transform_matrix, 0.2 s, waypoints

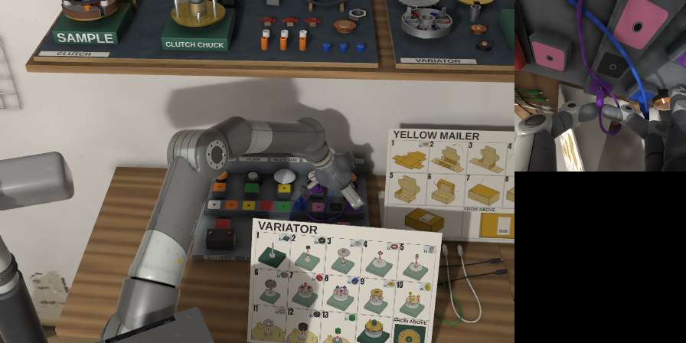R 427 -697 935, -14 -53 -83, 98 -17 -5, 4, tips 0 -15 159, 30 109 170, 0 12 161, -30 109 169. Base. Camera -694 62 2160, 71 -29 -64, -40 -92 -2
matrix: 0.116 0.984 -0.137 0.427 0.828 -0.172 -0.534 -0.697 -0.549 -0.052 -0.835 0.935; gripper: 0.004; thumb: 0.000 -0.015 0.159; index: 0.030 0.109 0.170; middle: 0.000 0.012 0.161; ring: -0.030 0.109 0.169
base: 0.000 0.000 0.000

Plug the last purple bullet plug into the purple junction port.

matrix: 0.117 0.984 -0.137 0.426 0.829 -0.173 -0.533 -0.694 -0.548 -0.051 -0.835 0.933; gripper: 0.000; thumb: 0.000 0.010 0.140; index: 0.030 0.102 0.173; middle: 0.000 -0.025 0.130; ring: -0.030 0.101 0.174
